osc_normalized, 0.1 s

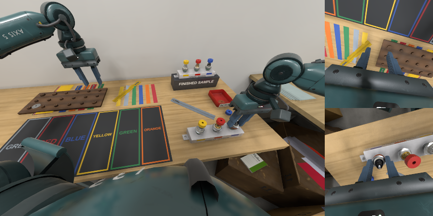R 416 -180 59, -3 5 -100, -40 91 6, 33. L 417 404 142, 1 -1 -100, -42 91 -1, 43. Base. Head 15 45. Camera 108 21 384, 68 18 -71, 26 -97 0

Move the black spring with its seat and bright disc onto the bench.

[0.000, 0.000, 0.060, 0.000, 0.000, 0.000, 1.00, 0.000, 0.000, 0.000, 0.000, 0.000, 0.000, 0.22, 0.000, 0.000, 0.000, 0.000, 0.000]
